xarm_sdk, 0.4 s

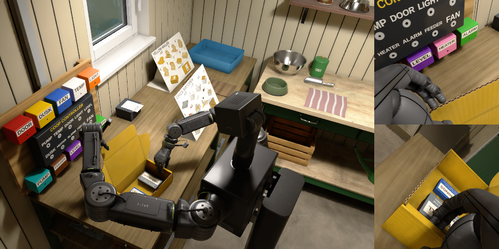R 457 -130 68, 0 0 -100, 1 100 0, 28, tips 13 19 104, 20 60 105, 5 60 105, -8 34 56, -18 33 50. L 622 76 283, -25 -42 -87, -96 1 27, 22, tips 13 -22 105, 20 -56 106, 5 -56 105, -8 -33 55, -18 -33 50. Base. Camera -130 708 1210, 38 -67 -64, -84 -54 6
right.set_servo_cartesian([457.3, -130.1, 67.9, 179.9, -0.1, 179.5])
right.set_gripper_position(292)
right.move_thumb(12.8, 19.4, 104.2)
right.move_index(19.9, 59.7, 105.1)
right.move_middle(5.5, 59.7, 105.0)
right.move_ring(-8.3, 34.1, 55.7)
right.move_little(-18.0, 32.8, 50.2)
left.set_servo_cartesian([621.5, 76.3, 282.7, 162.9, -24.0, -83.3])
left.set_gripper_position(232)
left.move_thumb(12.9, -21.8, 104.5)
left.move_index(19.9, -56.5, 105.6)
left.move_middle(5.2, -56.4, 105.0)
left.move_ring(-8.3, -33.4, 55.4)
left.move_little(-17.5, -32.7, 49.8)
base.move(0.0, 0.0, 0.0)

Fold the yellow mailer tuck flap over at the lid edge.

right.set_servo_cartesian([457.2, -130.4, 67.7, 180.0, -0.1, 179.5])
right.set_gripper_position(194)
right.move_thumb(12.8, 24.4, 104.2)
right.move_index(20.0, 55.7, 105.1)
right.move_middle(5.5, 54.7, 105.0)
right.move_ring(-8.3, 33.7, 55.5)
right.move_little(-17.6, 32.8, 50.5)
left.set_servo_cartesian([620.9, 77.1, 282.8, 162.9, -24.1, -83.3])
left.set_gripper_position(129)
left.move_thumb(12.9, -26.8, 104.5)
left.move_index(19.9, -50.5, 105.6)
left.move_middle(5.2, -52.4, 105.0)
left.move_ring(-8.3, -33.1, 55.3)
left.move_little(-17.8, -32.2, 49.8)
